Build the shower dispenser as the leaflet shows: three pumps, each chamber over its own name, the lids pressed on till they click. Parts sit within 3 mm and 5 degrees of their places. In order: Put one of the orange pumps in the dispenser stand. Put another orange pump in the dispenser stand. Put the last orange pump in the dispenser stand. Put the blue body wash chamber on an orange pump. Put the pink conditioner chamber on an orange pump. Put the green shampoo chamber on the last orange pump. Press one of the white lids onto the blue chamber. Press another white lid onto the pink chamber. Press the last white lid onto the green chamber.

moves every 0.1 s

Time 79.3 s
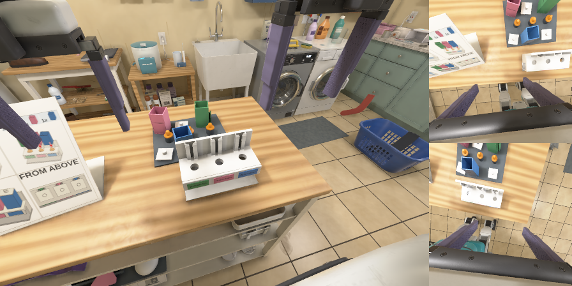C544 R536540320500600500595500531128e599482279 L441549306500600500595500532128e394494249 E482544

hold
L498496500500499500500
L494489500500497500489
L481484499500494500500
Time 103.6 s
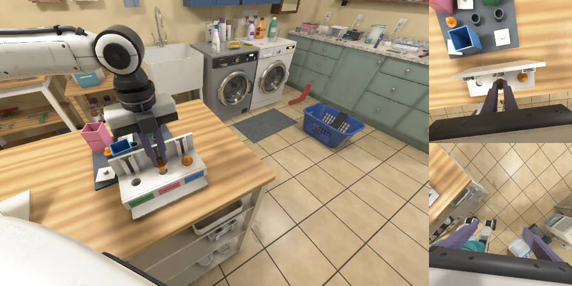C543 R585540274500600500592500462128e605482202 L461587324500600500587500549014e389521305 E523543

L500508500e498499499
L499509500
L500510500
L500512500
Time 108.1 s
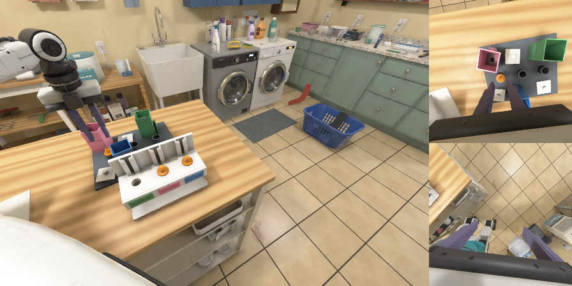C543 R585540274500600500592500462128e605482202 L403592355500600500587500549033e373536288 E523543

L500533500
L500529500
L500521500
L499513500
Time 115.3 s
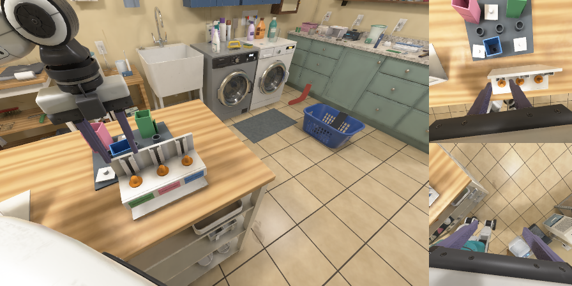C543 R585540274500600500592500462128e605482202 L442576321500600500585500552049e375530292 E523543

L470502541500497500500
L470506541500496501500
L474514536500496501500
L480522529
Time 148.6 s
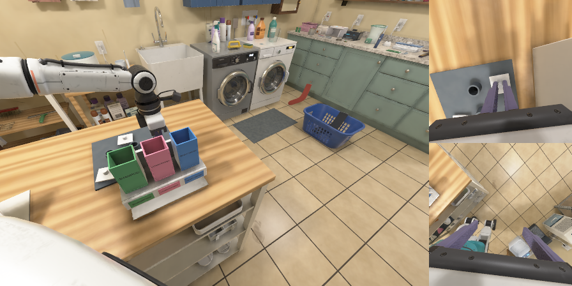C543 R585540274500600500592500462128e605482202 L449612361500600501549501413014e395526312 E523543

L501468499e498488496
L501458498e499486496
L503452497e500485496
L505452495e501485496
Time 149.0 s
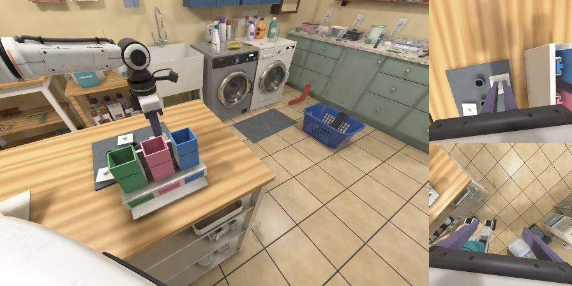C543 R585540274500600500592500462128e605482202 L450595360500600501549501413014e394521310 E523543

L508452493500501500500e504483497
L511453490e506483498
L514455486e508482499
L518459482499501500500
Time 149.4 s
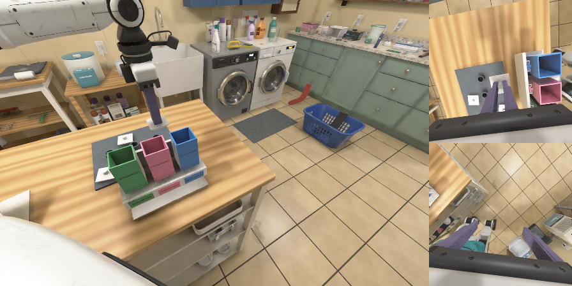C543 R585540274500600500592500462128e605482202 L454576356500600501548501412014e396513308 E523543

L524465477
L528472473
L532481469
L533490468499501500500e516483501
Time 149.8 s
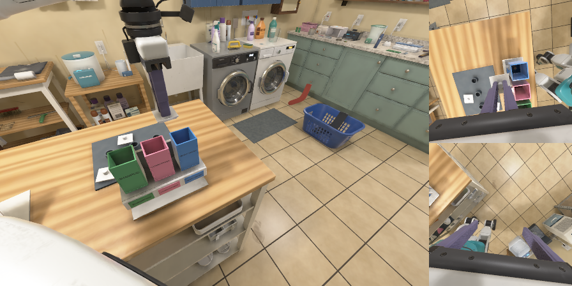C543 R585540274500600500592500462128e605482202 L467561344500600501547501412014e401506309 E523543

L530499471
L524505476
L514511486
L505514495
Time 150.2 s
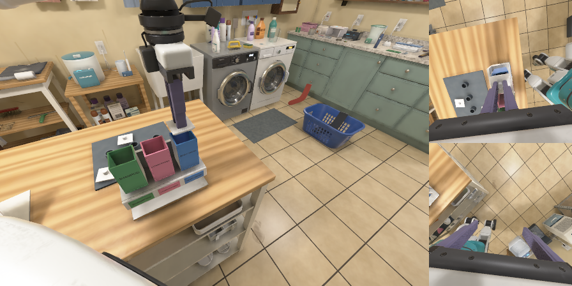C543 R585540274500600500592500462128e605482202 L477562334500600501546501411014e406503310 E523543

L500510500
L500504501
hold
L500500500
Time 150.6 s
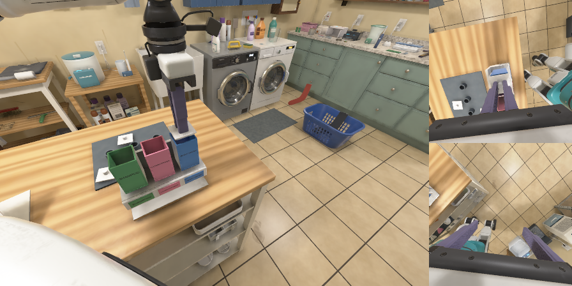C543 R585540274500600500592500462128e605482202 L477565333500600500546500411014e406504310 E523543

hold
hold
L500503500
L500506500501501501500
L500508500
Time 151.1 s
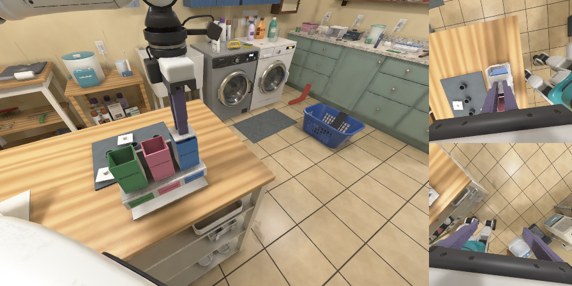C543 R585540274500600500592500462128e605482202 L477567333499600501546501411014e406504311 E523543

L500508500
L500508500
L500508500
L500507500
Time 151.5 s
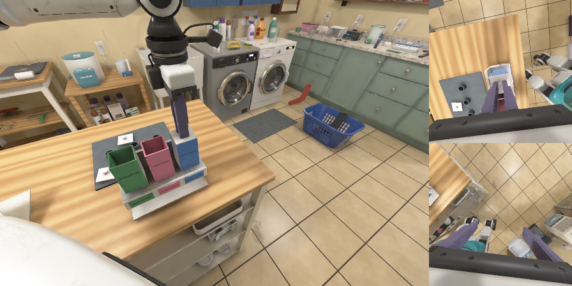C543 R585540274500600500592500462128e605482202 L478569334500600501545501411014e406505311 E523543

L500510500
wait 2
L500505501
L500502501499500500516
L500501500
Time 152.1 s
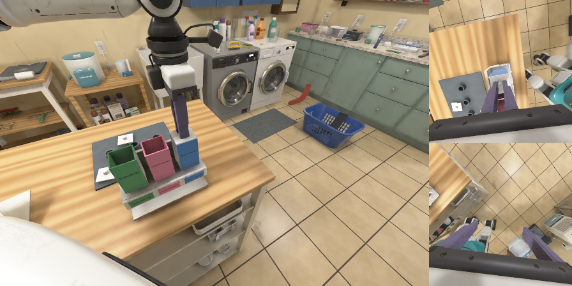C543 R585540274500600500592500461128e605482202 L478569334499600500546501411014e406505311 E523543

hold
hold
hold
hold
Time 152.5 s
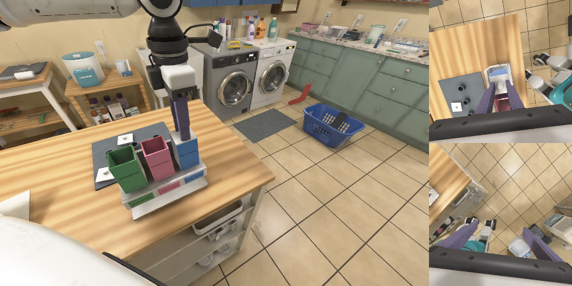C543 R585540274500600500592500462128e605482202 L478569333499600500545501411030e406506311 E523543

hold
hold
L499492501
L497484501e499492495
L487481500
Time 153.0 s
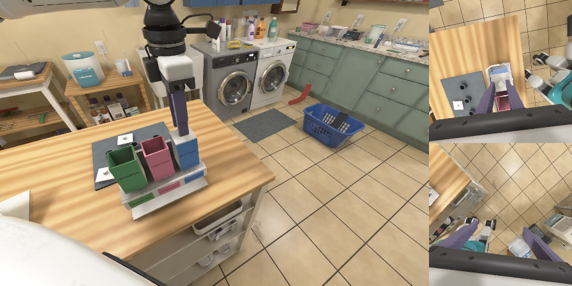C543 R585540274500600500592500462128e605482202 L476565334499600500545501411030e406504310 E523543

L474483500500502500500
L460490501500503500500
L450497502500503500500
L447501502500503500500
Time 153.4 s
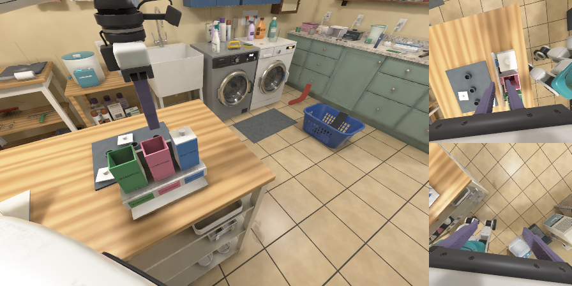C543 R585540274500600500592500462128e605482202 L461561334500600501542501409030e393509304 E523543

L447504501500503501503e466524478
L448507501500503501500e469525477
L448510502499504501500
L449515502499504501500
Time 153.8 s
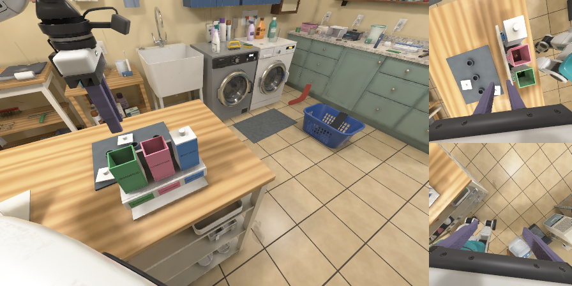C543 R585540274500600500592500462128e605482202 L438564335501600501537500407033e379522294 E523543

L451520502500503501500
L454527501500503501500
L458533501500504501500
L465539501500504501500
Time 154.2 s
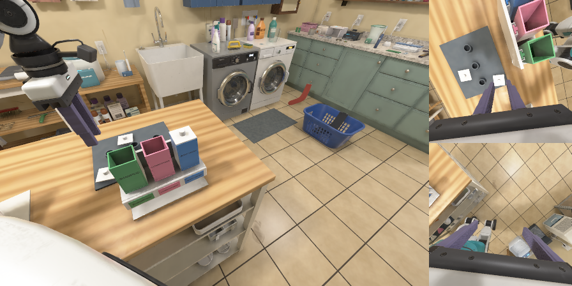C543 R585540274500600500592500462128e605482202 L417575335501600500532500405033e370537284 E523543

L472544501500503501500
L481548501500503501500
L489547501500503501500
L495537500
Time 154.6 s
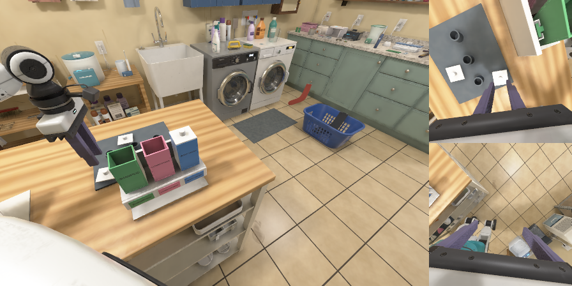C543 R585540274500600500592500462128e605482202 L408598335500600499527499404033e367546275 E523543

L498525500
L500513500
L500504500
L500501500
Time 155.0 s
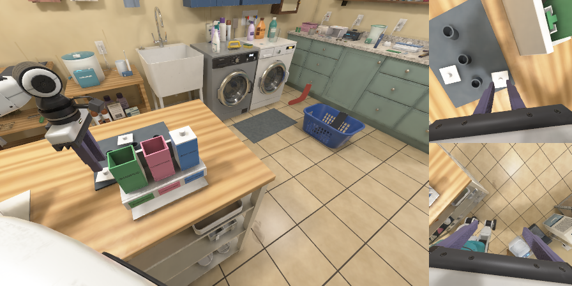C543 R585540274500600500592500462128e605482202 L408603335500600500527500404033e367546274 E523543

hold
hold
hold
L500504500
L501510500
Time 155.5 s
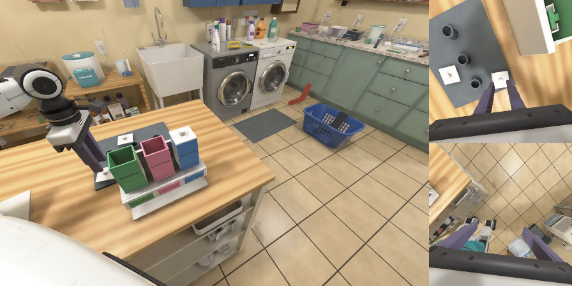C543 R585540274500600500592500462128e605482202 L408604335500600500527500404033e367547273 E523543

L501517499500501500500
L501521500
L500518500
L500511500
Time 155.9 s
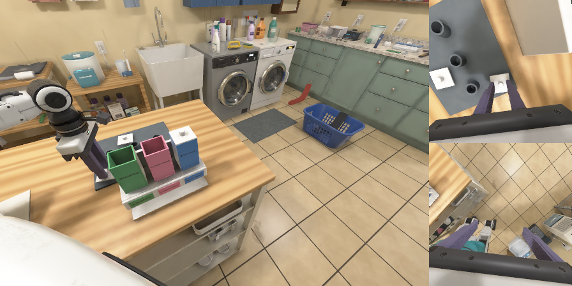C543 R585540274500600500592500462128e605482202 L408612335500600500527500404033e367546273 E523543

L500505499
hold
hold
L500500501500500500474
hold
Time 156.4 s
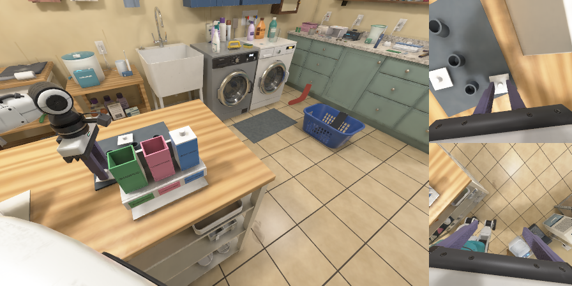C543 R585540274500600500592500462128e605482202 L408613335500600500527500404033e367547273 E523543

L500500500
hold
hold
hold
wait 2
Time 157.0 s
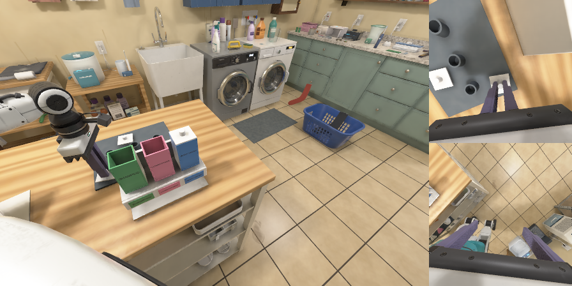C543 R585540274500600500592500462128e605482202 L408613335500600500527500404014e367546273 E523543

L500492500
L500482500500499500500
L502468500500498500500
L504457499500498500500
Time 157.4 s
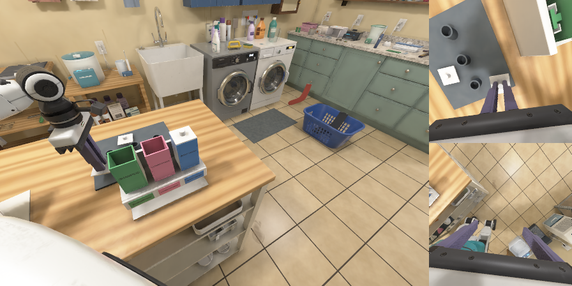C543 R585540274500600500592500462128e605482202 L409605335500600500528500404014e367546273 E523543

L507452498500497500500
L510452498499496500500
L514453498499496500500
L519454497499497500500
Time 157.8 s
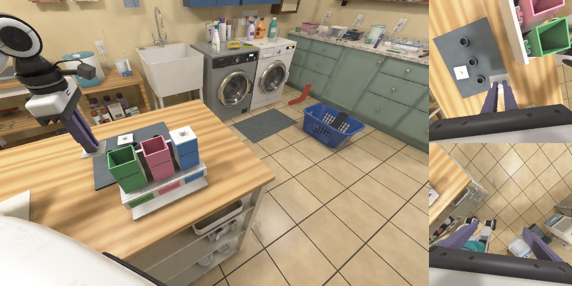C543 R585540274500600500592500462128e605482202 L414581334500600500534500406014e368541279 E523543

L525458495500497500500
L531462494500496500500
L536468492499496500500
L541473492499496500500e516472522
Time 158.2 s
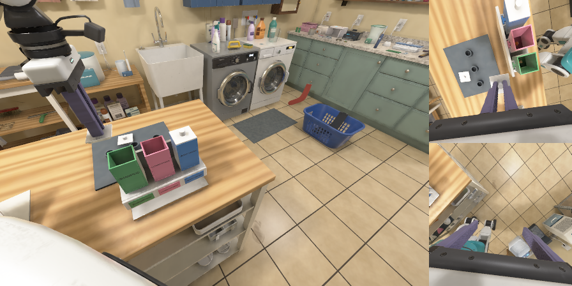C543 R585540274500600500592500462128e605482202 L429565331500600500539500408014e374531289 E523543

L545480491500496499500e518471520
L547486490500496499500e520472519
L548493490500497499500
L548498491500497499500
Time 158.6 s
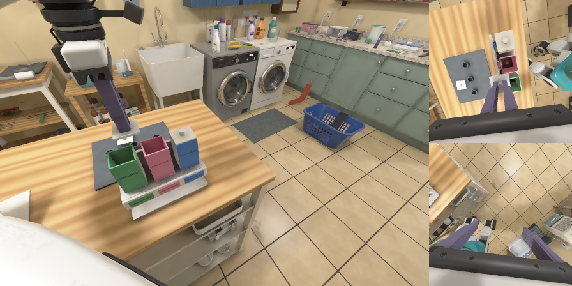C543 R585540274500600500592500462128e605482202 L447559327499600501544501410014e383519298 E523543

L543503492499497499500
L534507494
L519511497500499498500
L507514499
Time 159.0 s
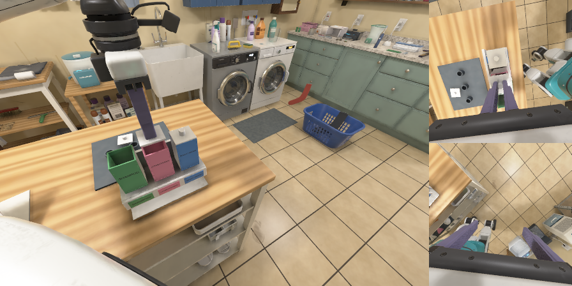C543 R585540274500600500592500462128e605482202 L461563325500600500547500412014e391513304 E523543

L501510500
L500505501
hold
L500500500
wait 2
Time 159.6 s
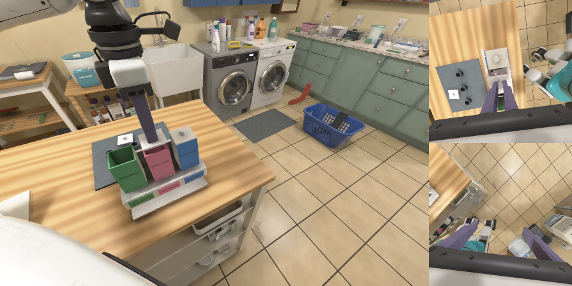C543 R585540274500600500592500462128e605482202 L461565325501600500547500412014e391514305 E523543

L499503499500500501500
L499506499e500498499
L500507500
L500507500
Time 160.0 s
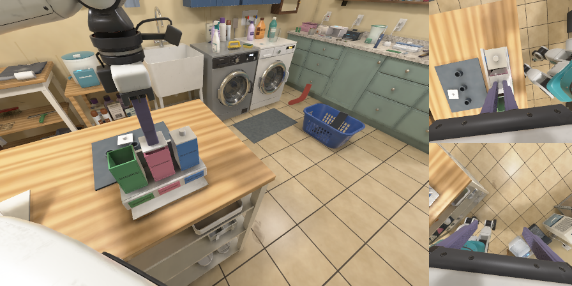C543 R585540274500600500592500462128e605482202 L461567324500600500547500412014e391514304 E523543

L500508500
L500508500
L500508500
L499509500
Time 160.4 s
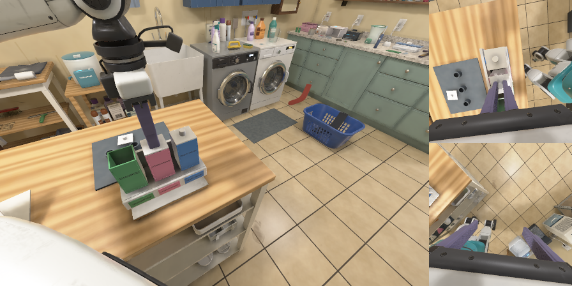C543 R585540274500600500592500462128e605482202 L461569325500600500547500412014e390515305 E523543

L499509500499500500500
hold
hold
L500505500
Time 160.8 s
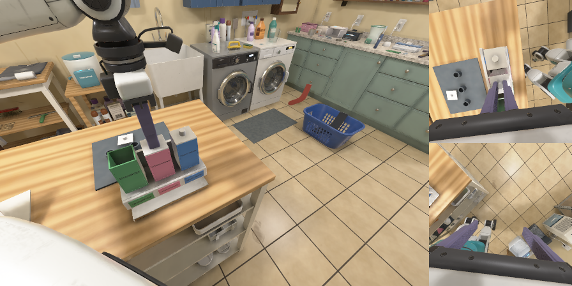C543 R585540274500600500592500462128e605482202 L461569325500600500547500412014e390516305 E523543

L500502500499500500516
L500501500
hold
hold
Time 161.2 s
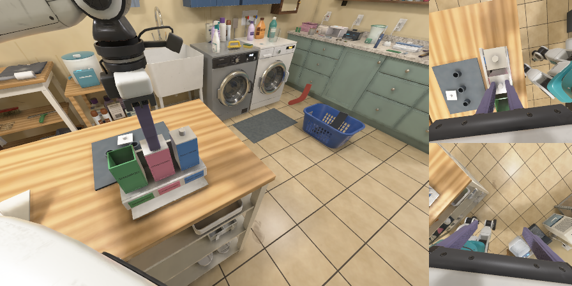C543 R585540274500600500592500462128e605482202 L461569324500600499547500412030e390515305 E523543

hold
hold
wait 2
L500492500
L498484502
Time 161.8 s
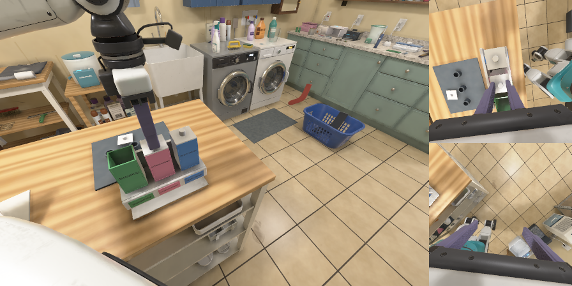C543 R585540274500600500592500462128e605482202 L461567324500600499547499412030e390515304 E523543

L492482508
L484484516
L474489526
L466495533e490507493
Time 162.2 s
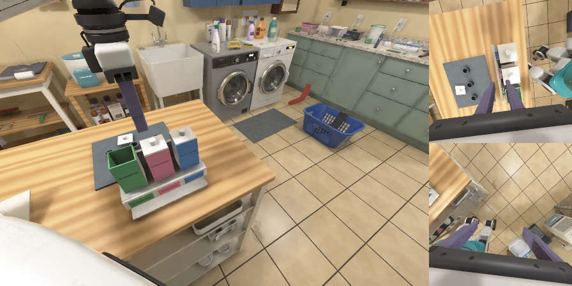C543 R585540274500600500592500462128e605482202 L454561331500600499547499412030e388516303 E523543

L463500535e490507493
L464502536
L464505536501500501500
L464508536501500501503
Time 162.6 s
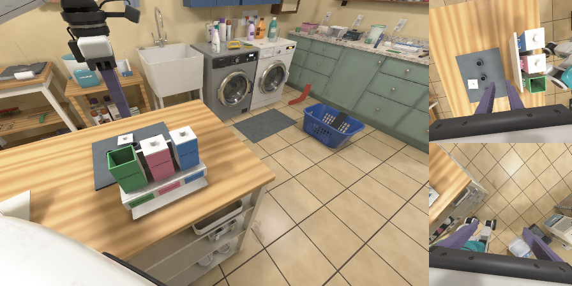C543 R585540274500600500592500462128e605482202 L438562347501600499547499412030e385520301 E523543

L464510535
L465513535
L466517535e501502501
L467521533
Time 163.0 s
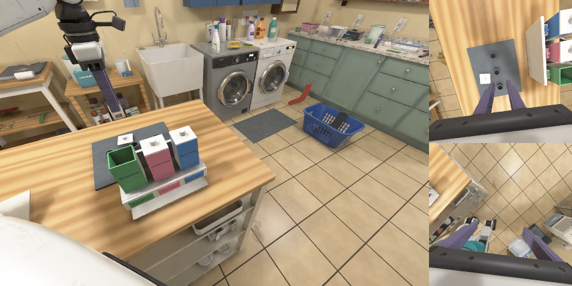C543 R585540274500600500592500461128e605482202 L421568364501600499547499412033e385522302 E523543

L469526531
L472532528
L477538524
L482543519
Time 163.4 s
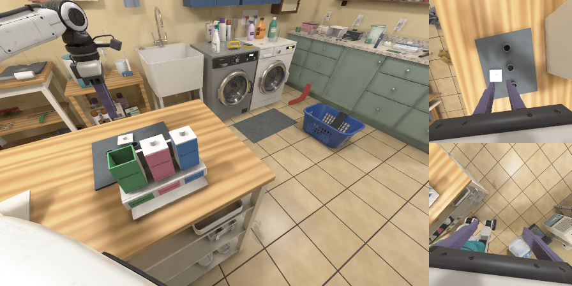C543 R585540274500600500592500462128e605482202 L409583375500600499547499412033e387525305 E523543

L488546514
L493545509502500500500e499510501
L497536504
L500524501
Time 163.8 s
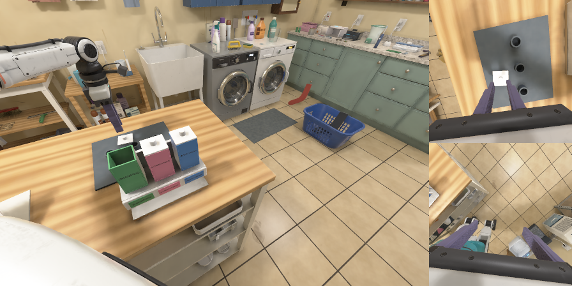C543 R585540274500600500592500462128e605482202 L407601378500600500547500412033e387529306 E523543

L501512500
L500504500
L500501500
hold
hold
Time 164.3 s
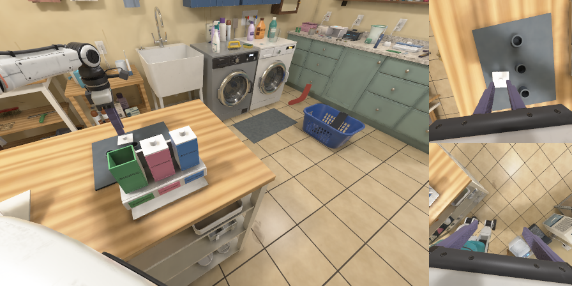C543 R585540274500600500592500462128e605482202 L407603378500600500547500412033e387531306 E523543

L500505500
L500511500
L500518499
L501521500500500501500
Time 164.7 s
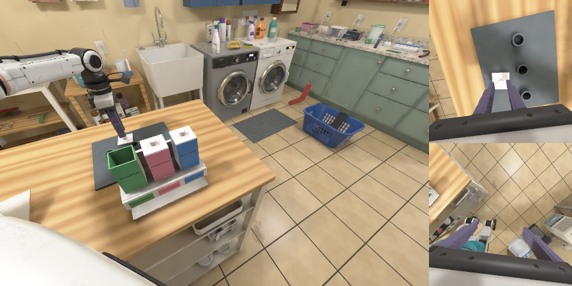C543 R585540274500600500592500462128e605482202 L407607378500600500547500412033e387532306 E523543

L500518500
L500511500
L500505500
hold
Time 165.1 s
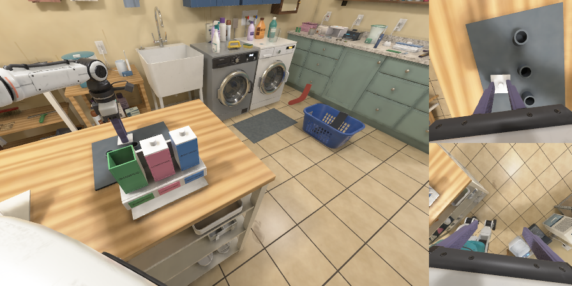C543 R585540274500600500592500462128e605482202 L407613378499600500547500412033e388533307 E523543

hold
L500500500500500500474
hold
hold
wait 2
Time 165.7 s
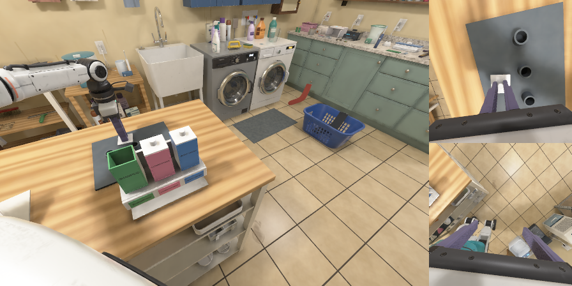C543 R585540274500600500592500462128e605482202 L407613378499600500547500412017e388533307 E523543

hold
hold
hold
L500491500
L501480500
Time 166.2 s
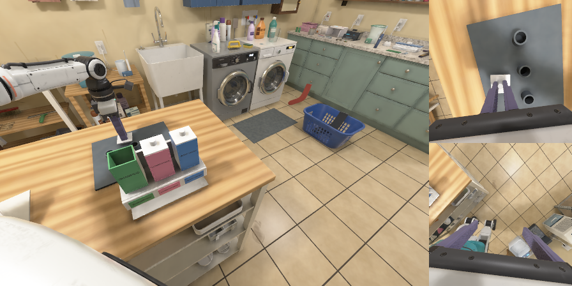C543 R585540274500600500592500462128e605482202 L407612378499600500547500412015e387533306 E523543

L502466498500499500500
L502455495e497486495
L504450492499498500500e498484495
L508450487499498500500e497487494
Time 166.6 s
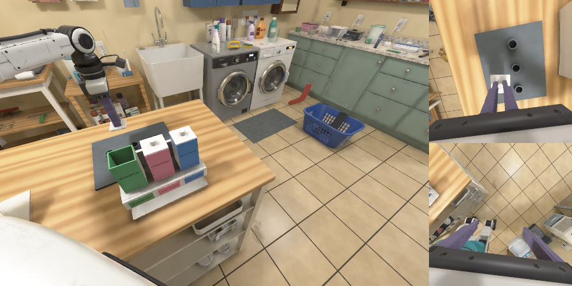C543 R585540274500600500592500462128e605482202 L409590376500600500549500413015e386528304 E523543

L511453482499498500500e495489492
L514456477499498500500
L517460472499498500500
L520465467499498500500
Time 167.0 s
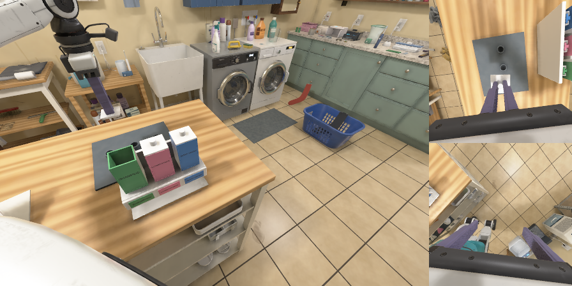C543 R585540274500600500592500462128e605482202 L415572365499600501551501414015e383524300 E523543

L523471463499498500500
L525477460499498499500
L526483458499498499500
L527487456499497500500
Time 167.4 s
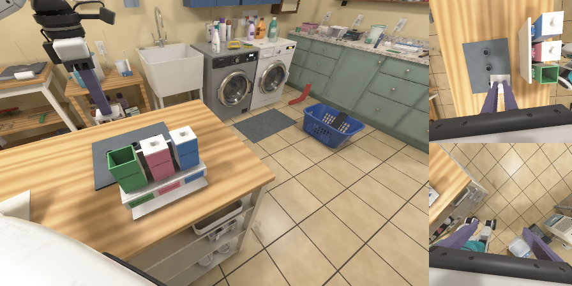C543 R585540274500600500592500462128e605482202 L426562347499600502554502416015e380525296 E523543

L528491456
L528494455498498499500e497497495
L528497455498498499500e498495496
L528500455498498499500
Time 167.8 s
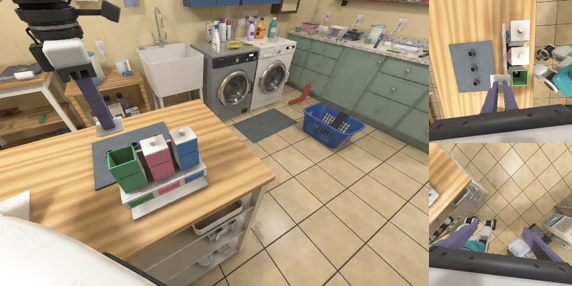C543 R585540274500600500592500462128e605482202 L438560327499600501557502418015e378523294 E523543

L525504460
L520507468499499499500
L513511481
L506514492
